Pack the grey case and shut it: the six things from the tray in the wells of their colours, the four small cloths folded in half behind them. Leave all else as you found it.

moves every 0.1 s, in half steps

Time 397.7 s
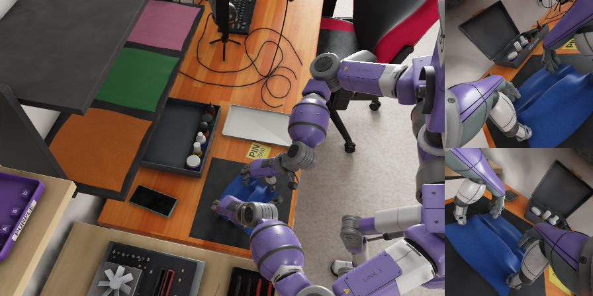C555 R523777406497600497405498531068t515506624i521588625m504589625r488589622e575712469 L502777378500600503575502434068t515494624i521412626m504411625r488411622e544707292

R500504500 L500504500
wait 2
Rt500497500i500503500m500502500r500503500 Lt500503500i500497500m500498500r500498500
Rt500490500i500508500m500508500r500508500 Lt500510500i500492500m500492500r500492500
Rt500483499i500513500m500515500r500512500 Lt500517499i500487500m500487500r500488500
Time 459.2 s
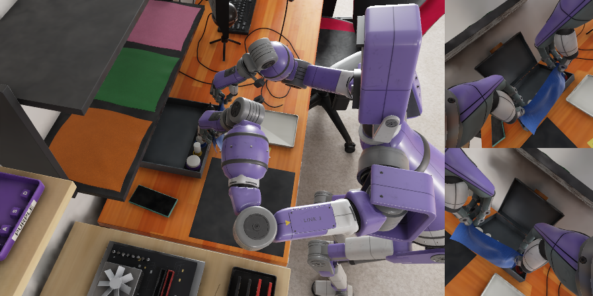C555 R496735460498600498401499511000t514545621i516560624m504559624r488556621e558740496 L488735426498600504588504453000t517455622i523442626m505444624r488448622e513708339

R479504514e503486511 L478504511
R457506524e504474518 L456504522
R450506529e503468520 L447506526500498500500
R450504529e500468516 L448504524
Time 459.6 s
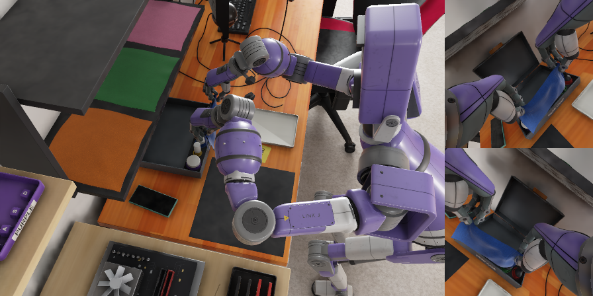C555 R488736464499600498401499511000t514545621i516560624m504559624r488556621e558735499 L481736430498600504588503453000t517455622i523442626m505444624r488448622e512708343

R451504528e498470512 L451504523
R453504527e497472510 L454504522
R472502519e499484506 L470504513
R489500508e501494503
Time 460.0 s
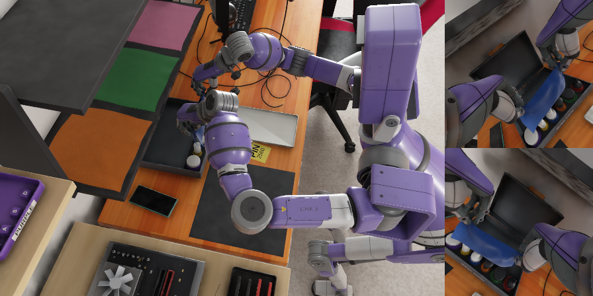C555 R480737469499600498401499511000t514545621i516560624m504559624r488556621e558730501 L472737434499600504588503453000t517455622i523442626m505444624r488448622e512708349

hold
hold
hold
hold
hold
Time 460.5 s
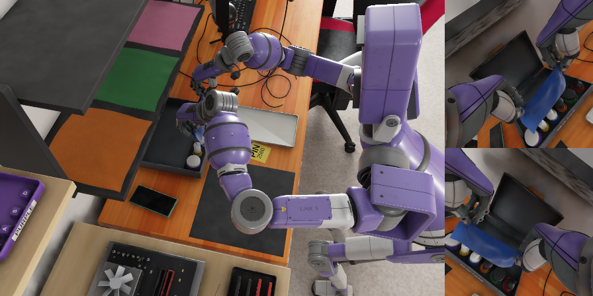C555 R479737469498600498401499511000t514545621i516559624m504559624r488556621e558730501 L472737434498600504588504453000t517455622i523442626m505444624r488448622e512708349

R485502506 L484502505
R471506511 L470506509
R464508512 L465508510
R464508512 L465508510
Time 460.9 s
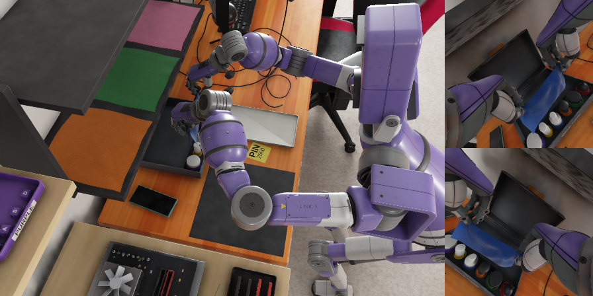C555 R474738471499600497401499511000t514545621i516560624m504559624r488556621e556729500 L467738436498600504588504453000t517455622i523442626m505444624r488448622e512708352

R466506513 L465506510
R466508511 L465508510
R472516510 L470516509
R477522508 L478524506
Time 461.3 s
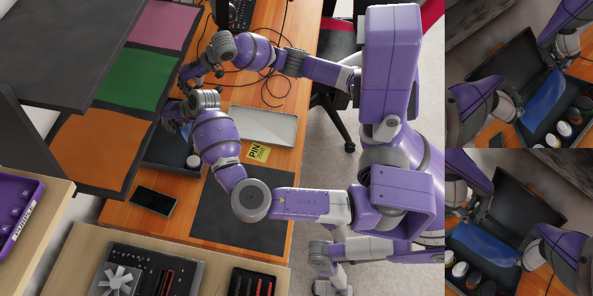C555 R467740473499600498401499511000t514545621i516560624m504559624r488556621e553727497 L459740439498600504588503453000t517455622i523442626m505444624r488448622e512709357

R481526506 L482528504
R484528505 L483528502
R489528503 L489528503
R496528503 L495528502
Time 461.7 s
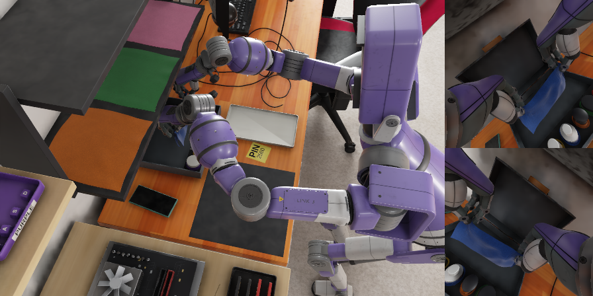C555 R464746474499600498401499511000t514545621i516560624m504559624r488556621e553729496 L456746439498600504588504453000t517455622i523442626m505444624r488448622e512712359

R499526502 L498526499
R499528502 L496526498
R497526501 L496528500
R497528501 L497528501e501508498
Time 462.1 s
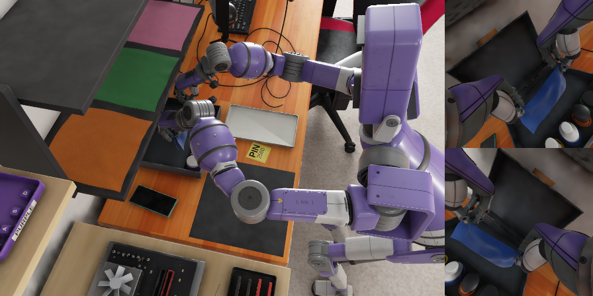C555 R463752474498600498401499511000t514545621i516560624m504559624r488556621e554732496 L456752440498600504588504453000t517455622i523442626m505444624r488448622e512715359

R497528501 L498528499e499506497
R499524502 L498526499
R499516502
L500504500
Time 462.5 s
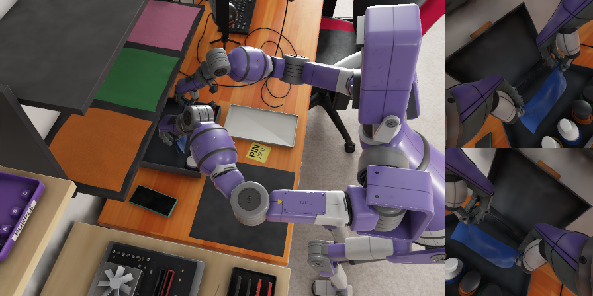C555 R463757474498600498401499511000t514545621i516560624m504559624r488556621e555734496 L455757440498600504588504453000t517455622i523442626m505444624r488448622e512717359

hold
hold
hold
hold
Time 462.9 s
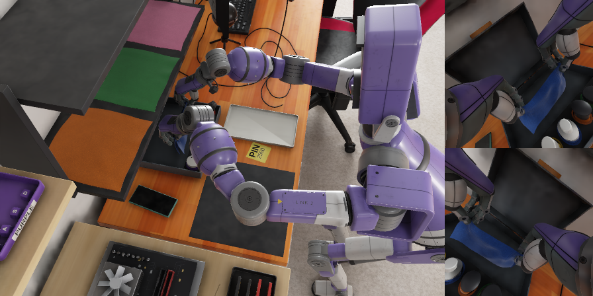C555 R463757474498600498401499511000t514545621i516560624m504559624r488556621e555734496 L455757440498600504588504453000t517455622i523442626m505444624r488448622e512717359

hold
hold
hold
hold
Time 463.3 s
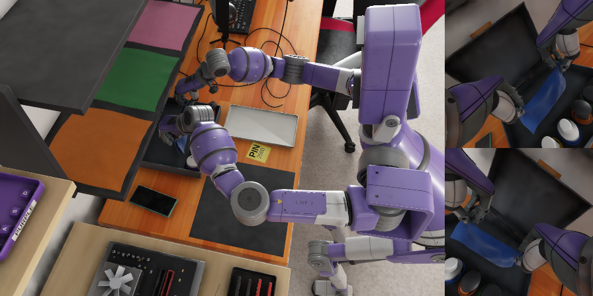C555 R463757474498600498401499511000t514545621i516560624m504559624r488556621e555734496 L455757440498600504588504453000t517455622i523442626m505444624r488448622e512717359

R504504500 L505506498
R510510499 L511510497
R513512498 L511512497
R512510500 L511512497
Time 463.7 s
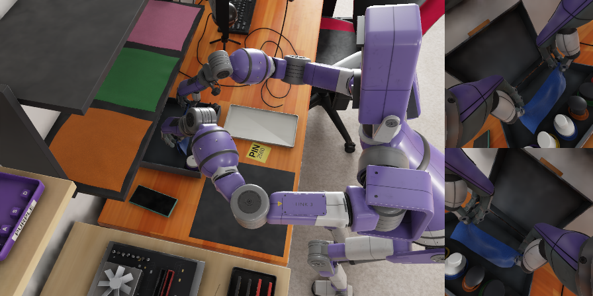C555 R465759474498600498401499511000t514545621i516560624m504559624r488556621e556736497 L457759439498600504588504453000t517455622i523442626m505444624r488448622e512718358

R502510501 L501510498
R492508502e496508491 L490506501
R486506504 L486506501
R486508504 L486506501
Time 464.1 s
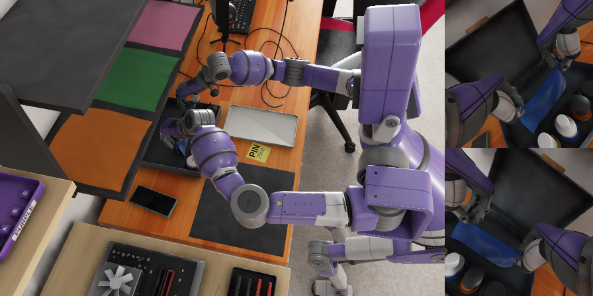C555 R463761474498600497401499511000t514545621i516559624m504559624r488556621e556737496 L455760439498600504588504453000t517455622i523442626m505444624r488448622e512719358

R486506504 L486506504
R486506504 L486506504
R485506503501500503500 L485508503
R482506504e496492498 L483508502
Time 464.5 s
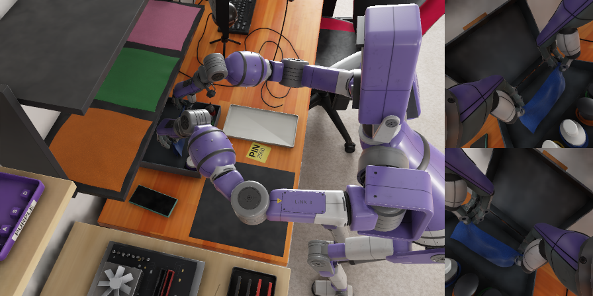C555 R460762475498600498401498511000t514545621i516560624m504559624r488556621e554737494 L452762440498600504588504453000t517455622i523442626m505444624r488448622e513719361

R482506504501500503500e496486500 L482508504501500503500
R483506507500502504500e496488500 L482506504
R483506507 L482506504
R482508504501500503500 L482508504
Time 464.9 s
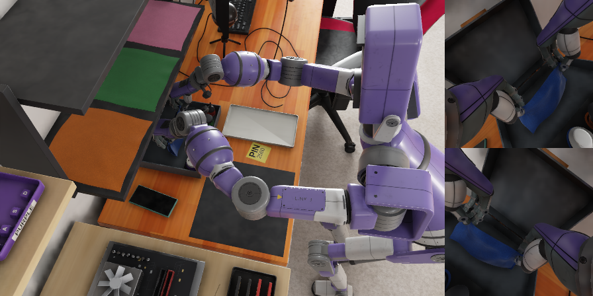C555 R456763476495600498401496512000t514545621i516560624m504559624r488556621e553734494 L448763441497600505588505453000t517455622i523442626m505444624r488448622e513720364

R482510504501500503500 L480510503501500503500
R484510505500500504500 L483510502
R486510504500500504500 L485510503501500503500
R485512503 L483510502501500503500
